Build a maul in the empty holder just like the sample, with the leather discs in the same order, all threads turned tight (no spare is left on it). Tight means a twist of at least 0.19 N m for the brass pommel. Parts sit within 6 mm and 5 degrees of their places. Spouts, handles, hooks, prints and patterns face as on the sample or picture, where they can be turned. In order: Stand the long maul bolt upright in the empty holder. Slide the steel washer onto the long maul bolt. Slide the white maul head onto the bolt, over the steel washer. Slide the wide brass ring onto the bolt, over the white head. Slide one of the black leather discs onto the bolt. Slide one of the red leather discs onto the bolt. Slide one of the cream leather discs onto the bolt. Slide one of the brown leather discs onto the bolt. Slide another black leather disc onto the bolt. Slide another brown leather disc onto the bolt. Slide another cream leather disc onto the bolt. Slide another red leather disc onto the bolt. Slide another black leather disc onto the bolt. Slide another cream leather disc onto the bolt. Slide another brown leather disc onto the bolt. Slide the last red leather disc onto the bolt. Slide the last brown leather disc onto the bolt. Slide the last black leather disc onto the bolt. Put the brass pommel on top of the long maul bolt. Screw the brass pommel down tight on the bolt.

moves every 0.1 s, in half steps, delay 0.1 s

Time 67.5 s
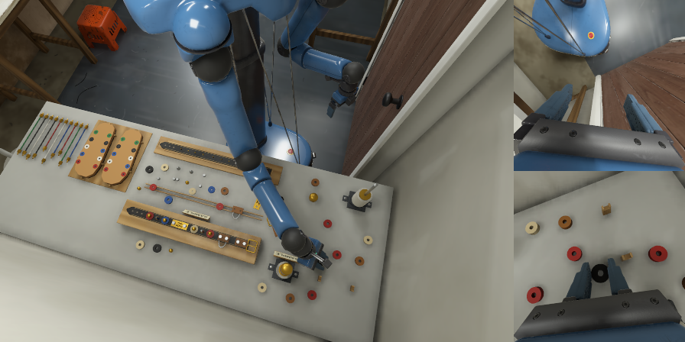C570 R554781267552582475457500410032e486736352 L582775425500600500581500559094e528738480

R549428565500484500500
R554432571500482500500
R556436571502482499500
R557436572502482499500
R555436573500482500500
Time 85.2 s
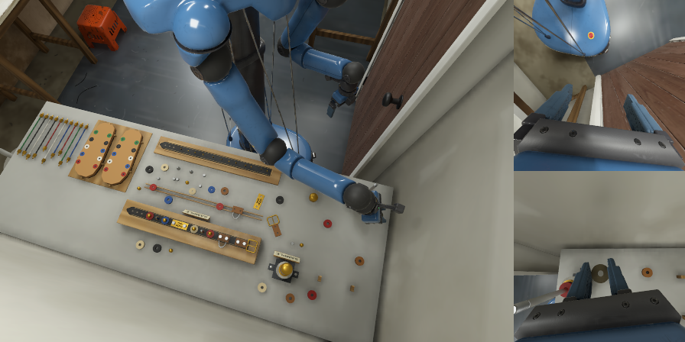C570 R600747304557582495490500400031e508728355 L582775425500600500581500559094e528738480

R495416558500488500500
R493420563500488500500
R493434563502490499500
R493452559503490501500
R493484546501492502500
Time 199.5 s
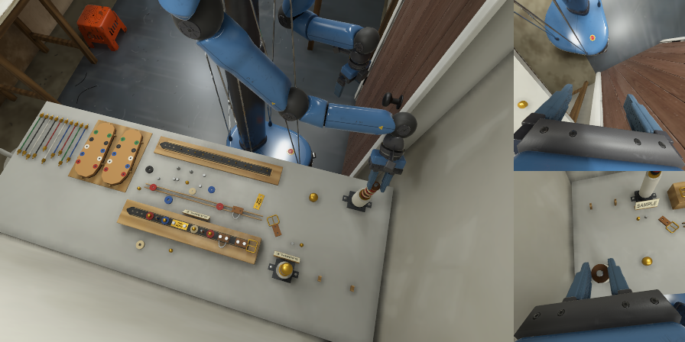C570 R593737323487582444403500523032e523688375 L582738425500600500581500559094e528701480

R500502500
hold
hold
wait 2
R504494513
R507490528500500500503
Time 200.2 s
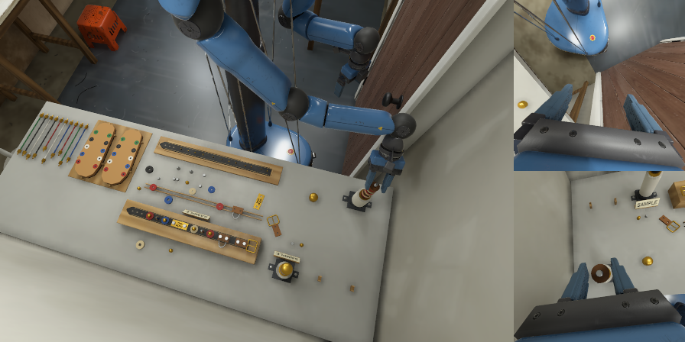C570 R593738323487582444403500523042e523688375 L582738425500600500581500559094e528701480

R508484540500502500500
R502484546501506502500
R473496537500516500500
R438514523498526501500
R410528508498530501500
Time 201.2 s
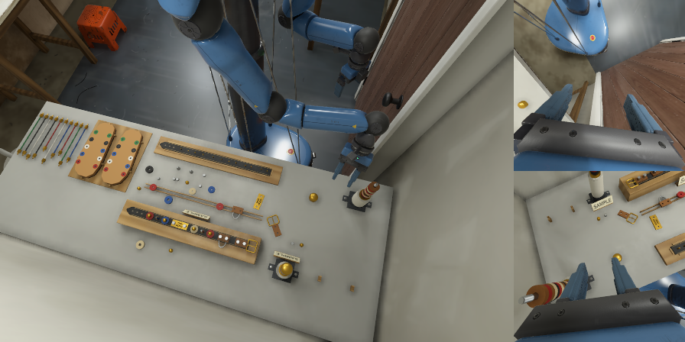C570 R565745331469581450415500553045e506700380 L582738425500600500581500559094e528701480

R394536487499526503500
R394534487497526504500
R394534487497526504500
R393534485499526503500
R392532488499528503500
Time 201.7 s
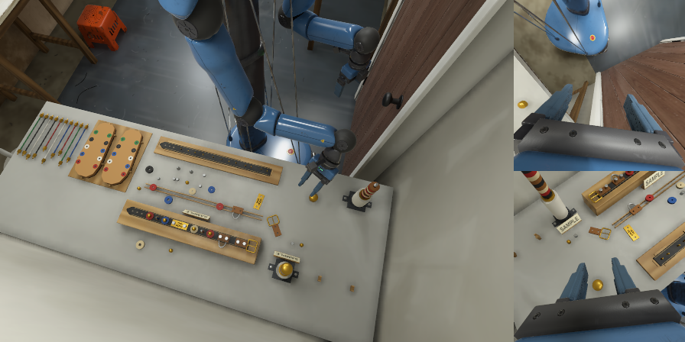C570 R538753328458580457429500570045e487706382 L582738425500600500581500559094e528701480

R393530489497528504500
R393530489497528504500
R393528489497528504500
R393528489497528504500
R394528491499528503500
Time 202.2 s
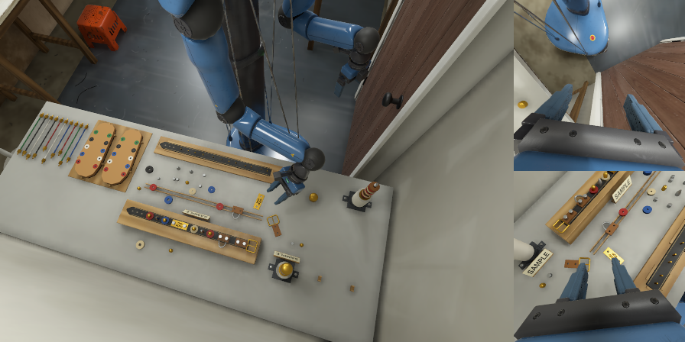C570 R505763323445578470452500588045e472709386 L582738425500600500581500559094e528701480

R393526494499530503500
R392524497499530503500
R392524497499530503500
R393524498498530505500
R393522503500530504500
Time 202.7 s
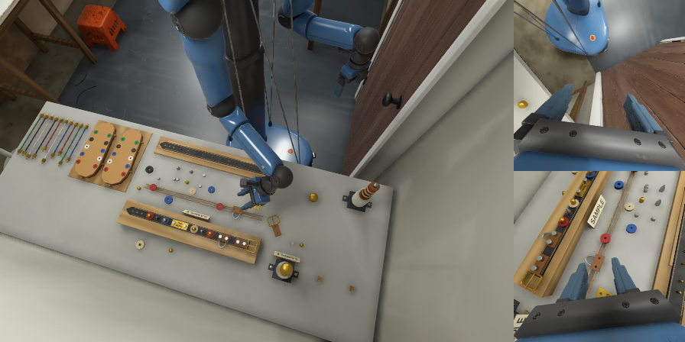C570 R475771321437577487479500598045e466709392 L582738425500600500581500559094e528701480

R392520506499528503500
R393518507499528503500
R392518512499530503500
R392516516499530503500
R392514521501528502500
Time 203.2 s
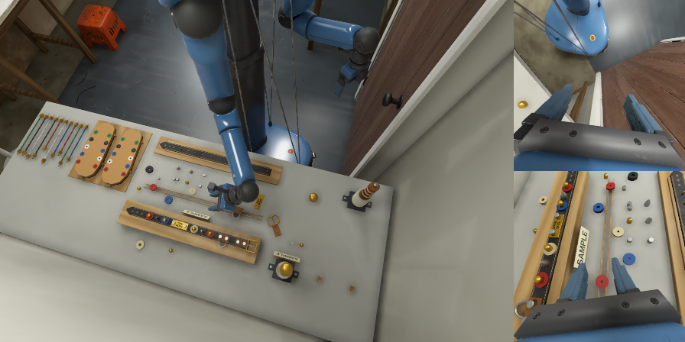C570 R445777323434575506508500600045e466709394 L582738425500600500581500559094e528701480

R394510524500528500500
R397508530498528501500
R398506538500526500500
R400502546500526500500
R403498551499524498500
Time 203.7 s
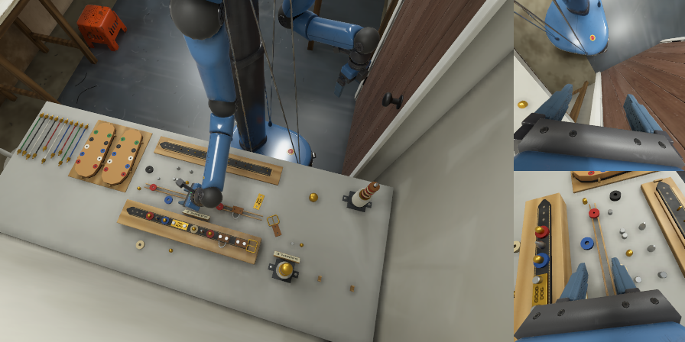C570 R416780331439576523535499594045e467709391 L582738425500600500581500559094e528701480

R407496556498522496500
R410496561496522497500
R414496566496522497500
R419494572498520496500
R422496573496518497500
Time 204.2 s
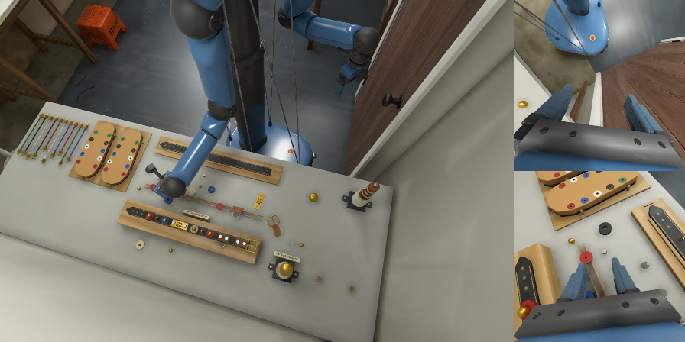C570 R391780347448578534555500584045e466709388 L582738425500600500581500559094e528701480

R428502572496516495500
R441508566496514495500
R459514544496510497500
R479518521499506498500
R493512508499504498500
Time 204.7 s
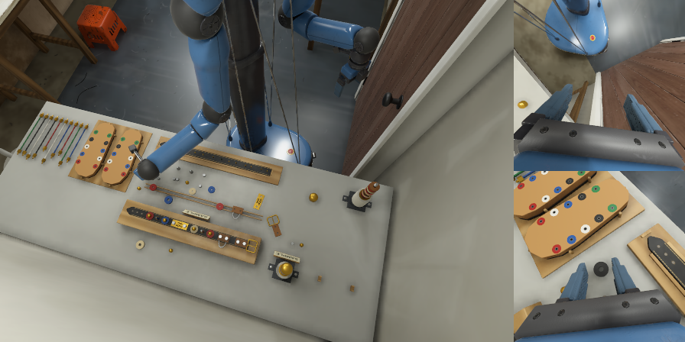C570 R374781365457582538567500575045e462709386 L582738425500600500581500559094e528701480

hold
hold
hold
hold
R499510498
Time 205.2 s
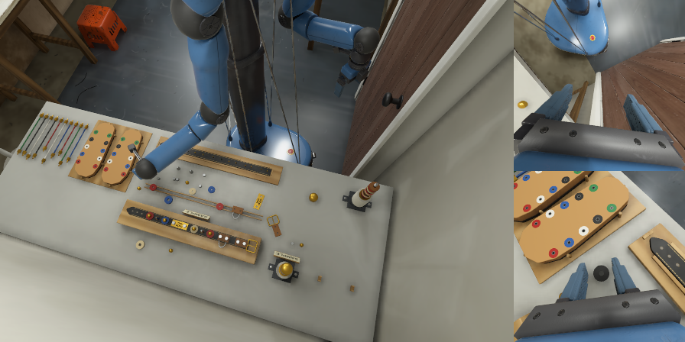C570 R373783366458582539568500573045e460708385 L582738425500600500581500559094e528701480

R499522498501500502500
R499526498
R500524500
R500514500
R500506500
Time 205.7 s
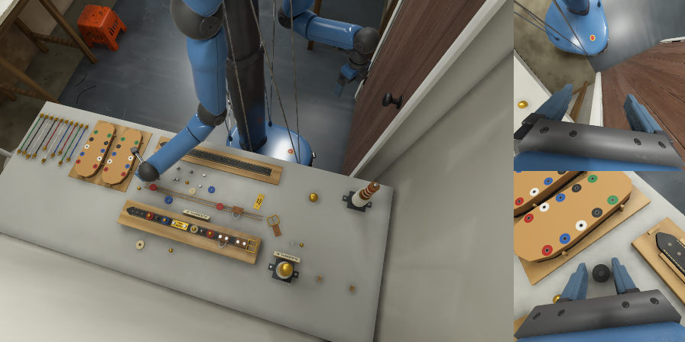C570 R373789366458582539568500573045e459708384 L582738425500600500581500559094e528701480

hold
hold
R500500500500500500478
hold
hold
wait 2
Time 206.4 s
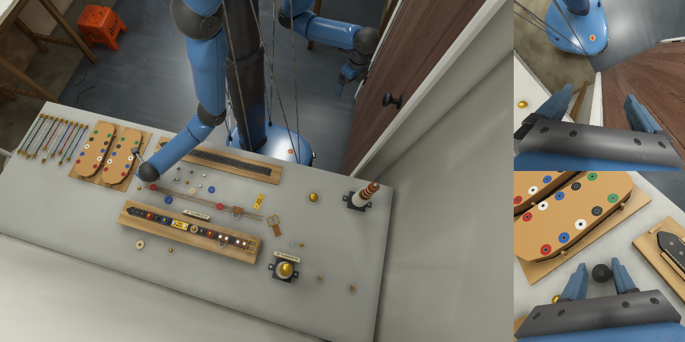C570 R373789366458582539568500573040e458708383 L582738425500600500581500559094e528701480

hold
hold
hold
R500488500
R504474494501496502500
R519466475504492505500
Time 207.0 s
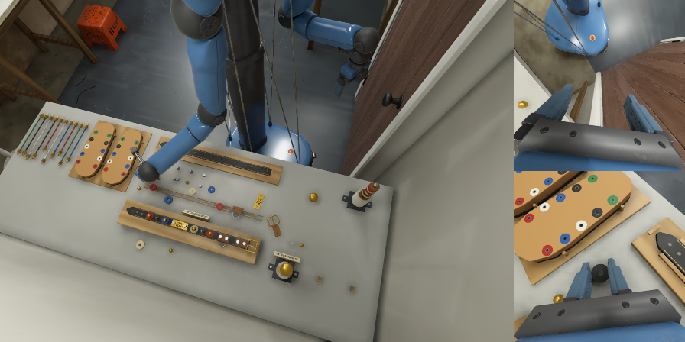C570 R373787366457582539568500574032e459708384 L582738425500600500581500559094e528701480

R538468455507488505500
R556474437505484506500
R569484427505482506500
R575490424505482506500
R578492427503482505500
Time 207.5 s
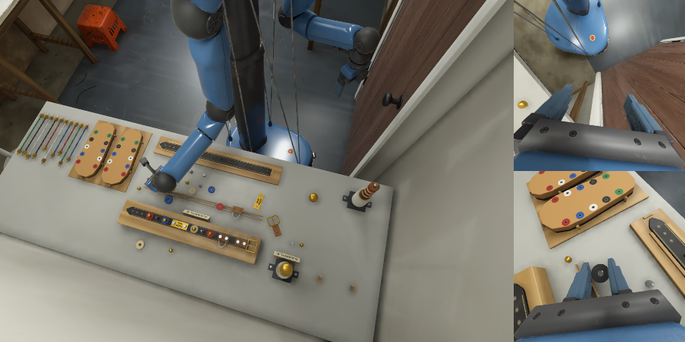C570 R387780351447577537557500582032e465709387 L582738425500600500581500559094e528701480

R581494432502480504500
R584494435502478504500
R589492440501478502500
R590492443501476502500
R595490448501474502500
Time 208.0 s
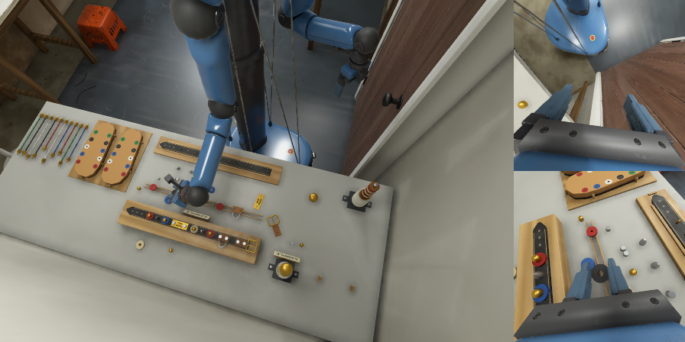C570 R410778333438574526539500592032e467709390 L582738425500600500581500559094e528701480

R597488453502474499500
R598486459502472499500
R601484465500470500500
R603482470499468498500
R604480477501468497500
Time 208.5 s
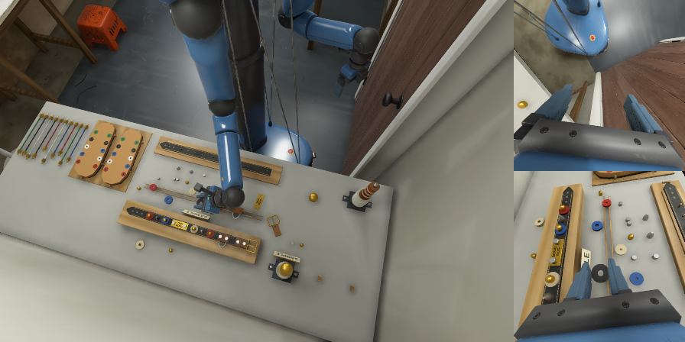C570 R438774322432572509513500599032e467709392 L582738425500600500581500559094e528701480

R604478481501468497500
R605476483501468497500
R606474485501468497500
R607474486501468497500
R607472491501466497500
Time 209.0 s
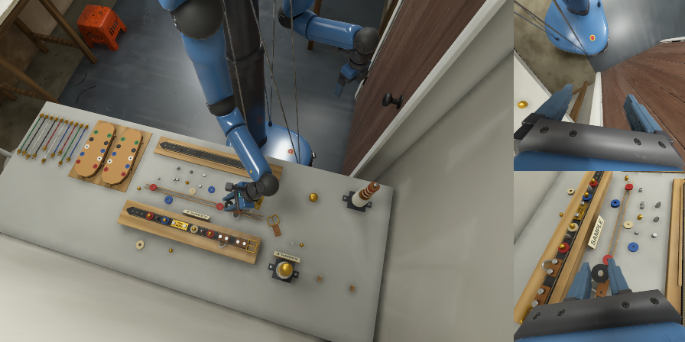C570 R467767318433573488483500598032e466709392 L582738425500600500581500559094e528701480

R606472494501466497500
R607470495500468496500
R607468497502470495500
R607468497503470496500
R608466499503468496500
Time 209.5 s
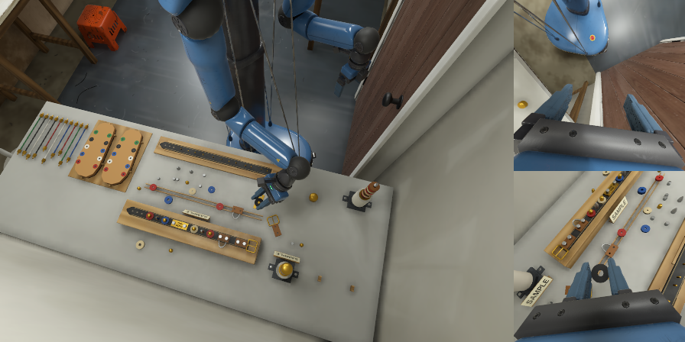C570 R496759317441575469454500589032e469709388 L582738425500600500581500559094e528701480

R606464500503470496500
R605464501503472496500
R606464503503472496500
R606462503503472496500
R604460503501472497500
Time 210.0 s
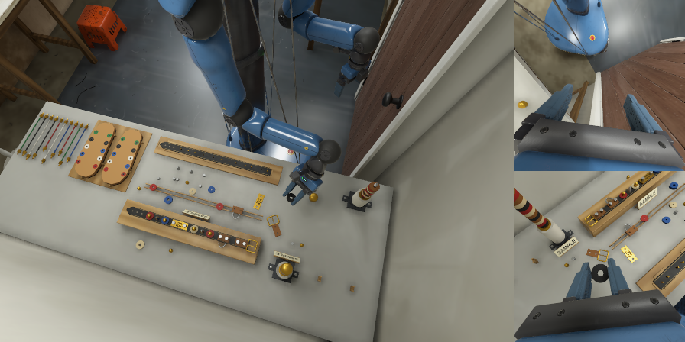C570 R525749318454577456431500572032e480707382 L582738425500600500581500559094e528701480

R602460504502474499500
R602460504504476498500
R604458503503476496500
R605458505503476496500
R603460506504476498500
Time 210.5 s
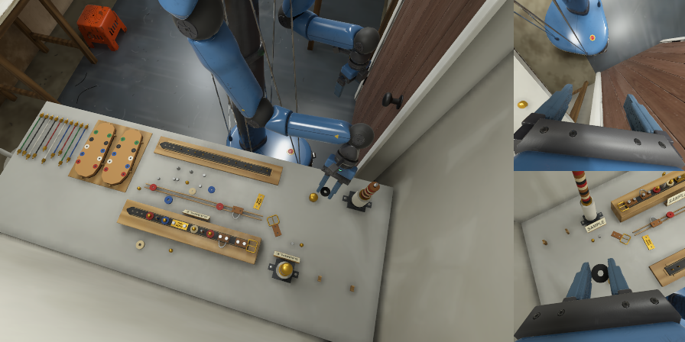C570 R554738320467579448416500554032e497703378 L582738425500600500581500559094e528701480

R603460506504476498500
R603460506503476496500
R603462506503474496500
R600470505504476498500
R583486507504478498500
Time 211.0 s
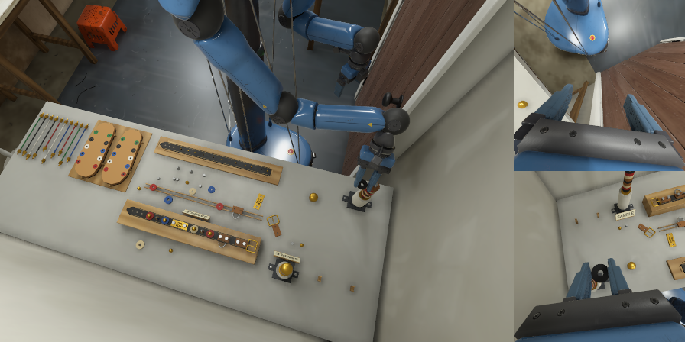C570 R582727322480581444406499533032e516693376 L582738425500600500581500559094e528701480

R560502504504482498500
R530516503502488499500
R509520500
hold
R497504499
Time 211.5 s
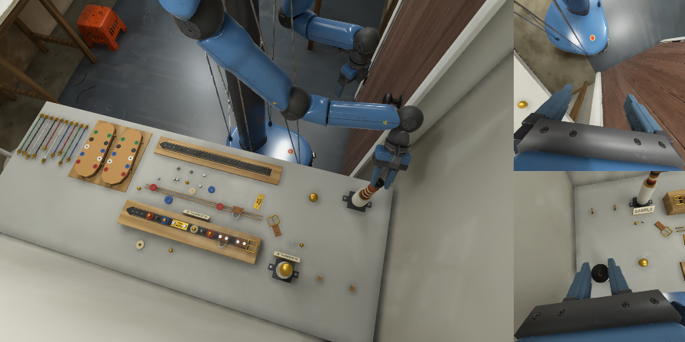C570 R593729323487582444402499522032e524687375 L582738425500600500581500559094e528701480

hold
hold
hold
R498500501501500497500
R498502501
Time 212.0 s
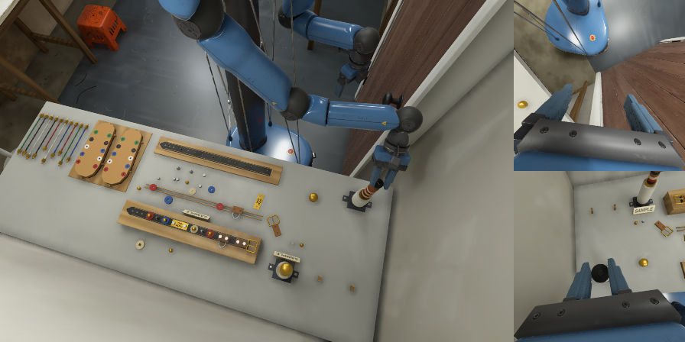C570 R593730323487582444402499522032e524688375 L582738425500600500581500559094e528701480

R498504501
R500506500
R500514500
R500518500
R500520500
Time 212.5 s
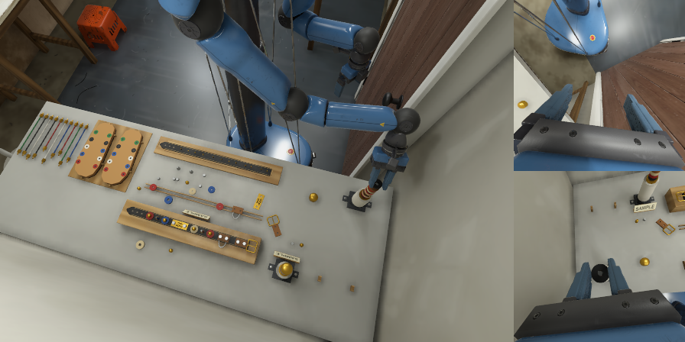C570 R593732323487582444402500522032e523688375 L582738425500600500581500559094e528701480

R500520500
R500514500
R500506500500500500510
R500502500
hold
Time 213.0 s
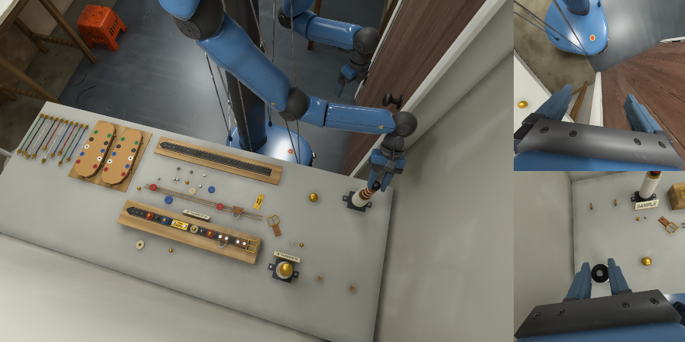C570 R593736323487582444402500522032e523688375 L582738425500600500581500559094e528701480

hold
hold
hold
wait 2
R502494513
R507490528500500500508
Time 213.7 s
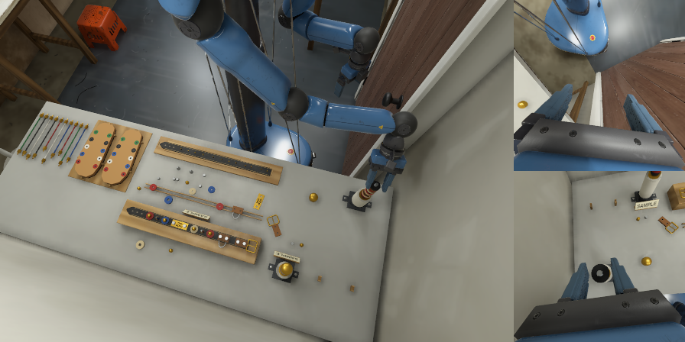C570 R593736323487582444402500522042e523688375 L582738425500600500581500559094e528701480

R511484546502500499500
R507484556504498498500
R488504548510496497500
R464532531518494496500
R440556509522490496500
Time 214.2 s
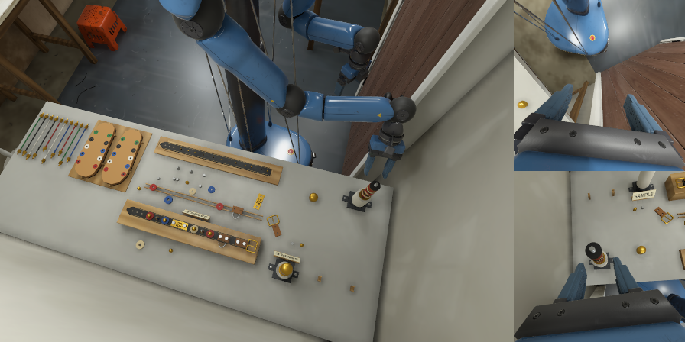C570 R592735335490585449402500520050e521690380 L582738425500600500581500559094e528701480

R426570494524488495500
R423578488527490496500
R423578488527490496500
R424576490528488498500
R423576493528488498500
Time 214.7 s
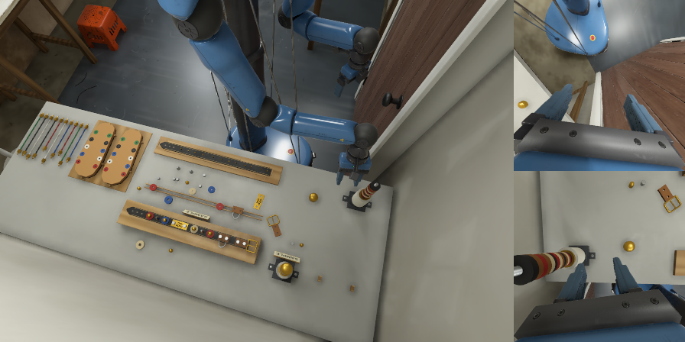C570 R572755333498595470400501510050e501702378 L582738425500600500581500559094e528701480

R422574491528488498500
R421572489528488498500
R432572488524490499500
R447570492521492501500
R470554497513494500500
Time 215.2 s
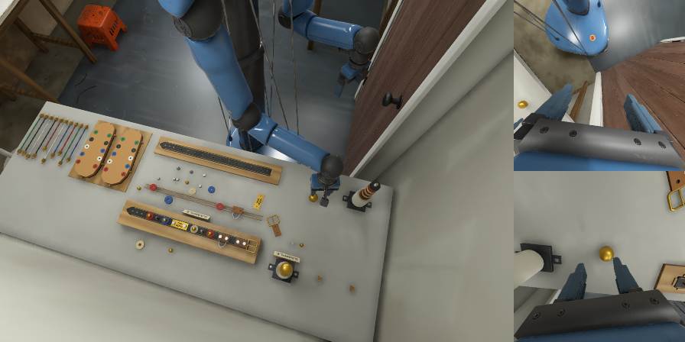C570 R553775330500600495400500499050e487706377 L582738425500600500581500559094e528701480

R488536499506496499500
R497518499
hold
hold
hold
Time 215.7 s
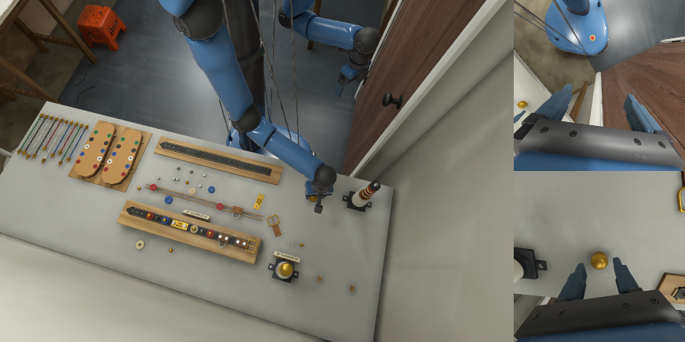C570 R550782330501600500400501496050e486706375 L582738425500600500581500559094e528701480

hold
hold
R501506502
R501516502
R501526502501500502500
R499534503
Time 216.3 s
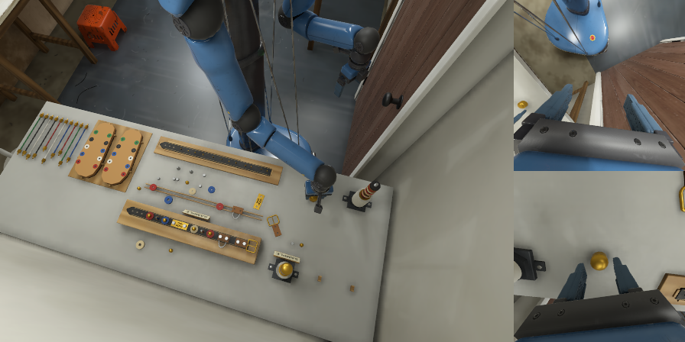C570 R550784330500600500400500496050e487705375 L582738425500600500581500559094e528701480

R500530500
R498520501
R500510500
R500506500
hold
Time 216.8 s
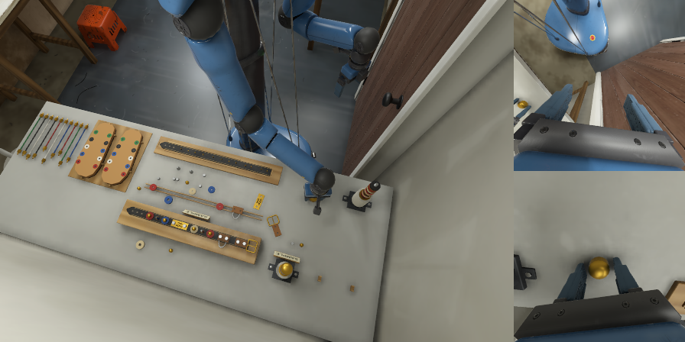C570 R550791330500600500400500496050e489705374 L582738425500600500581500559094e528701480

hold
R500500500500500500476
hold
hold
hold
hold
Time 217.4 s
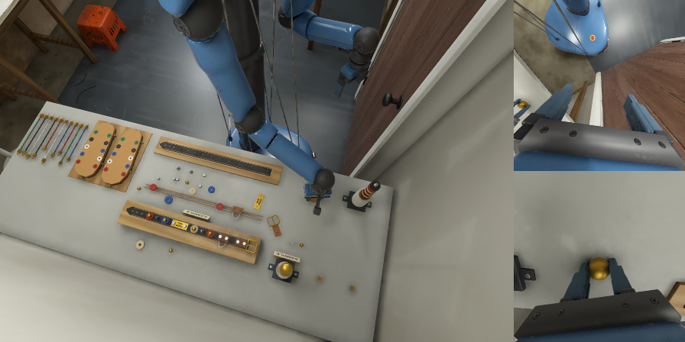C570 R550791330500600500400500496035e489705374 L582738425500600500581500559094e528701480

hold
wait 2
R500488500
R502472499
R508450498
R517432498
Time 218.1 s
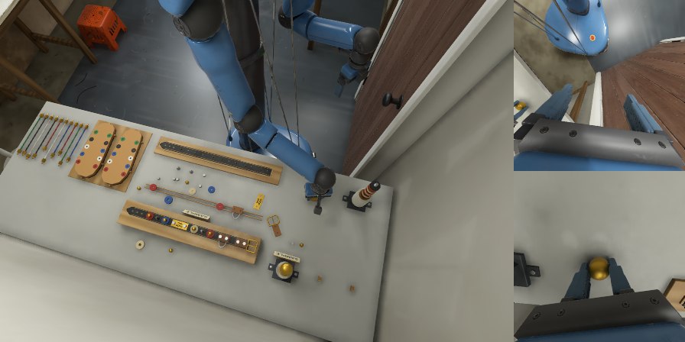C570 R550787330500600500400500497035e488705374 L582738425500600500581500559094e528701480

R530418497
R541410493
R548410490500500500500
R552412488
R552414488498500501500
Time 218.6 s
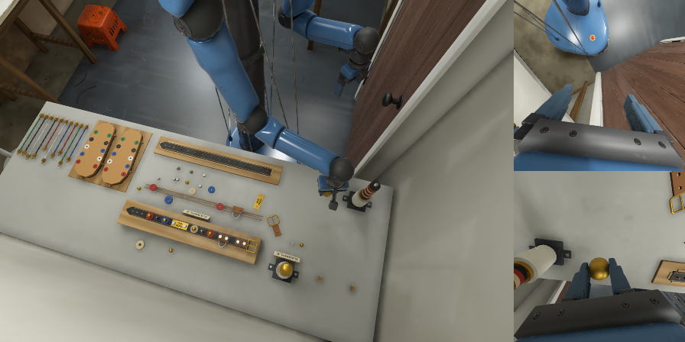C570 R560764328500600500400500496035e492704373 L582738425500600500581500559094e528701480

R554416487
R557416488
R557418488
R560420491499500498500
R566424495
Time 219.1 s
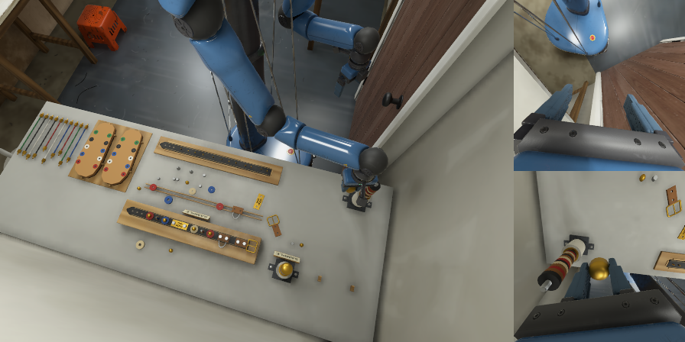C570 R576741325500600499400500497035e506697366 L582738425500600500581500559094e528701480

R567432497500500500500
R563444501
R552472502502500499500
R537500502
R519516502
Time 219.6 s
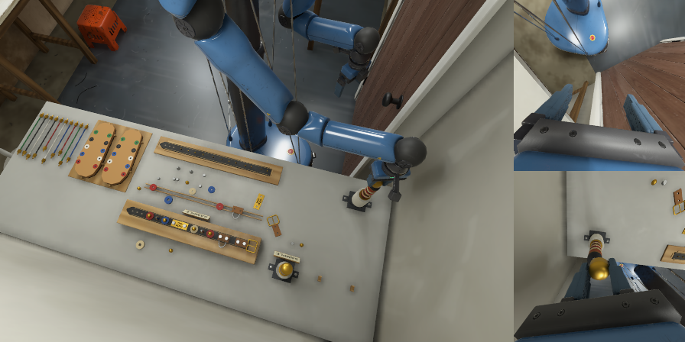C570 R592728325500600500400500497035e521685361 L582738425500600500581500559094e528701480

R505518502
R500512500
R498504501
hold
hold
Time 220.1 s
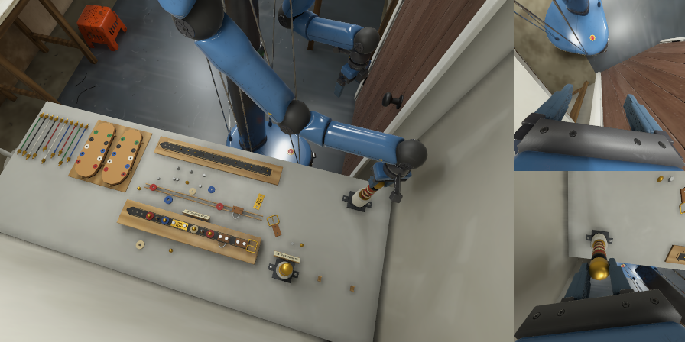C570 R594731326500600500400500497035e523684361 L582738425500600500581500559094e528701480

hold
R500500500
R500502500
R500504500
R500506500
R500508500
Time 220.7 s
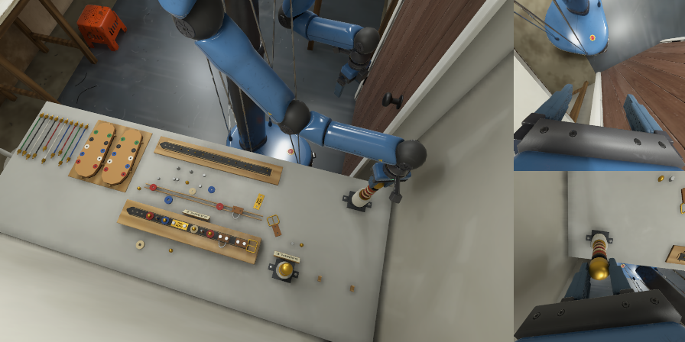C570 R594732326500600500400500497035e523684361 L582738425500600500581500559094e528701480

R500508500
hold
R498502501
R500500500500498500500
hold
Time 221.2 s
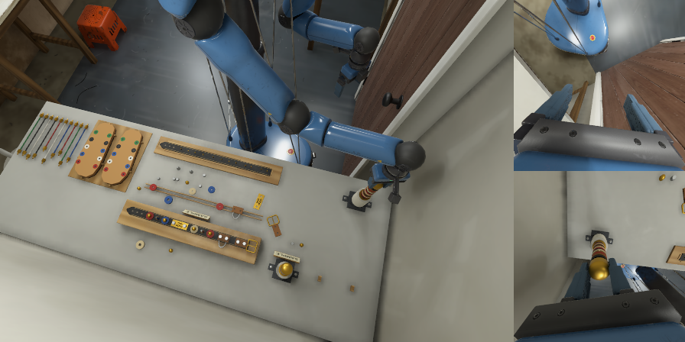C570 R594734326500600500400500496035e523684361 L582738425500600500581500559094e528701480

hold
R500500500500546500500
R500500500500592500500
R500500500500608500500
R500500500500604500500
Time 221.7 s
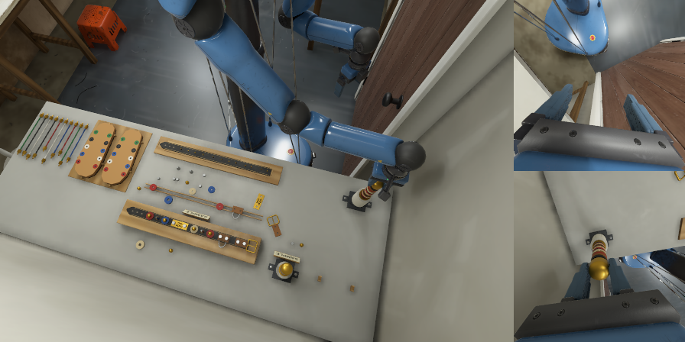C570 R594734326500600500408500539035e523684361 L582738425500600500581500559094e528701480

R500500500500578500500
R500500500500552500500
R500500500500540500500
R498500501500536500500
R498500501500534500500
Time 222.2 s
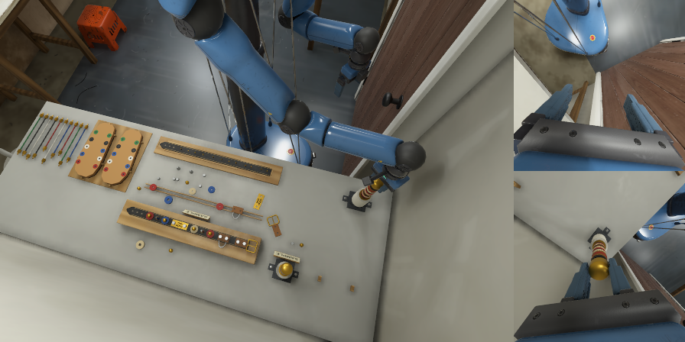C570 R594734326500600500447500585035e523684361 L582738425500600500581500559094e528701480

R500500500500540500500
R500500500500566500500
R500500500500594500500
R500500500500606500500
R500500500500608500500
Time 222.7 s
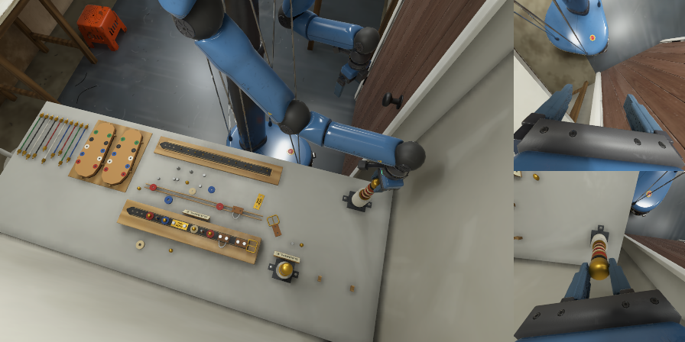C570 R594734326500600500507500600035e523684361 L582738425500600500581500559094e528701480

R500500500500610500500
R500500500500610500500
R498500501500608500500
R498500501500608500500
R500500500500610500500
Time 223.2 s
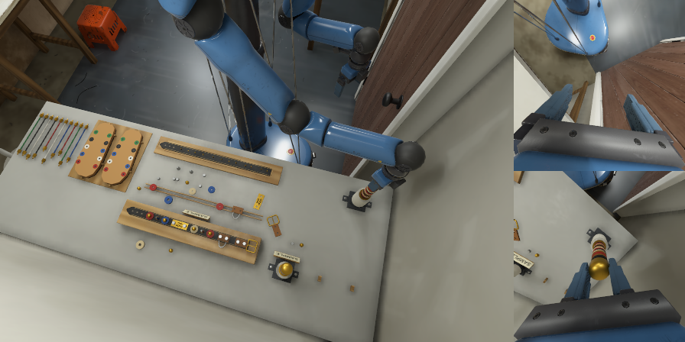C570 R594734326500600500589500545035e523684361 L582738425500600500581500559094e528701480

R500500500500610500500
R500500500500608500500
R500500500500608500500
R500500500500610500500
R500500500500610500500
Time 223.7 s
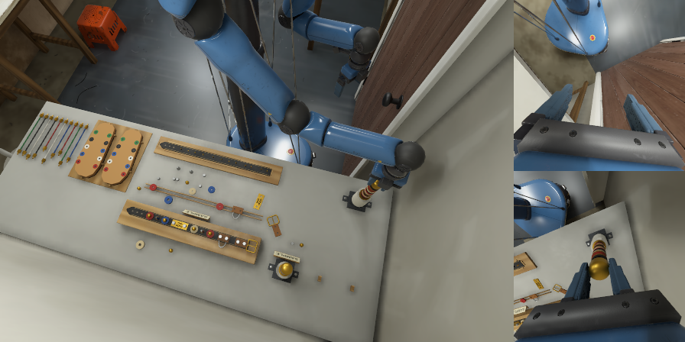C570 R594734325500600500584500446035e523684361 L582738425500600500581500559094e528701480

R500500500500608500500
R500500500500608500500
R500500500500608500500
R500500500500602500500
R500500500500564500500
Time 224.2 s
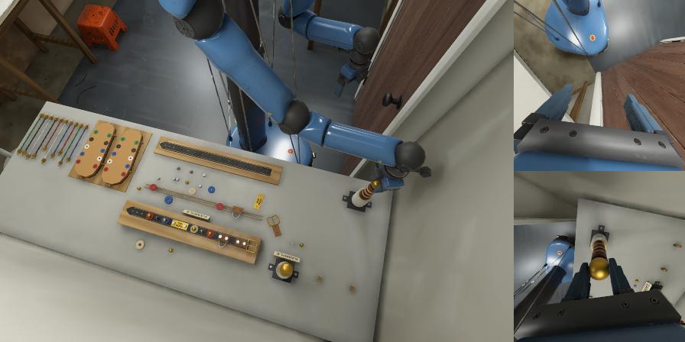C570 R594734325500600500498500400035e523684361 L582738425500600500581500559094e528701480

hold
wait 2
R500502500500500500510
R500502500500500500509
hold
hold
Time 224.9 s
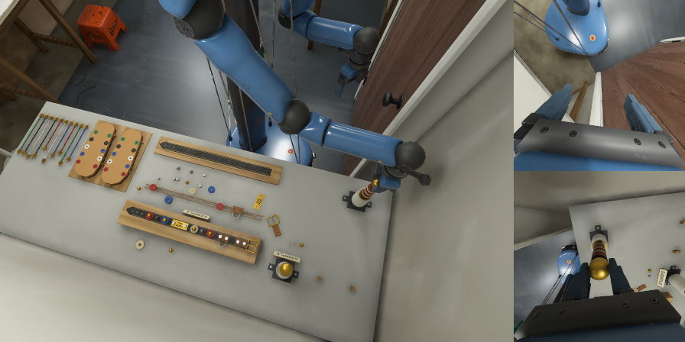C570 R594734325500600500480500402035e523684361 L582738425500600500581500559094e528701480

hold
hold
R498498501500476500500
R498498501500432500500
R500500500500402500500
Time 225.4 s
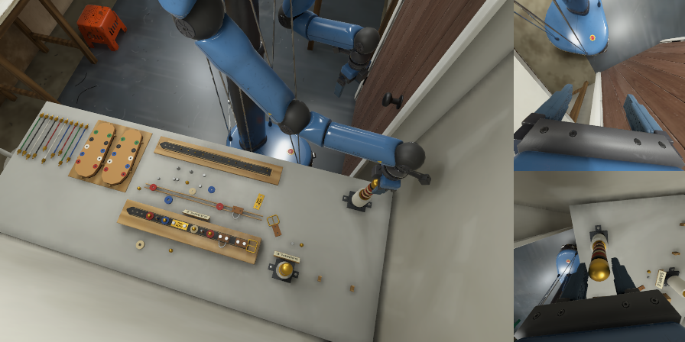C570 R594734325500600500487500401044e523684361 L582738425500600500581500559094e528701480

R500500500500394500500
R500498500500408500500
R500498500500438500500
R500500500500458500500
R500500500500464500500
